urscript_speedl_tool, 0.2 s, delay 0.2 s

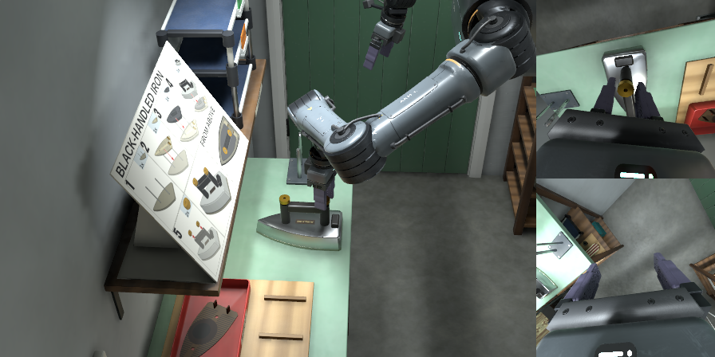R 246 1156 1823, -27 96 3, 55 13 83, 94. L 65 1248 1334, 0 100 0, -45 0 -89, 36. Base. Camera 2178, -4 66 75, 100 6 0

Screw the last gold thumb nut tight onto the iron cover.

speedl(in_tool([0.000, 0.000, 0.000, 0.00, 0.00, 0.00]), a=5) # right
rq_move(0) # right
speedl(in_tool([0.000, 0.000, 0.001, 0.00, 0.01, -0.02]), a=5) # left
rq_move(255) # left
set_base([0.000, 0.000, 0.00])
